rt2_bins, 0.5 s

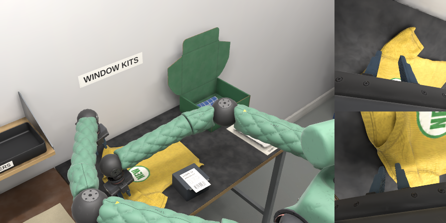R 730 333 25, 0 -21 -98, 1 -98 21, 23. L 985 293 86, 9 -21 -97, 3 -98 21, 38. Base. Camera -201 833 1223, 63 -50 -59, -63 -78 -2

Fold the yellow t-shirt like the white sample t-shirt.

0 128 135 141 136 129 125 194 126 127 134 137 130 141 154 128 128 128
